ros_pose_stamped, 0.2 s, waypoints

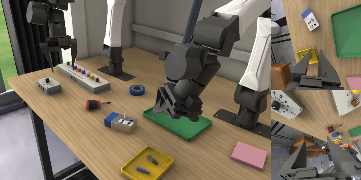R 343 -281 114, 31 50 -81, -84 55 2, 68. L 326 144 108, 18 -38 -91, -82 45 -35, 26. Camera 783 451 445, -67 -58 -46, -66 75 2
right_pose: {position: {x: 0.3433, y: -0.2813, z: 0.1136}, orientation: {x: -0.449, y: 0.838, z: 0.157, w: 0.268}}
right_gripper: {position: 0.0680}
left_pose: {position: {x: 0.3265, y: 0.1437, z: 0.1082}, orientation: {x: 0.480, y: -0.851, z: 0.212, w: 0.015}}
left_gripper: {position: 0.0260}

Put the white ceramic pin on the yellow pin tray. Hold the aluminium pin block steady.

right_pose: {position: {x: 0.3415, y: -0.2399, z: 0.1092}, orientation: {x: -0.513, y: 0.801, z: 0.176, w: 0.253}}
left_pose: {position: {x: 0.3296, y: 0.1246, z: 0.1081}, orientation: {x: 0.494, y: -0.839, z: 0.219, w: 0.060}}
left_gripper: {position: 0.0261}
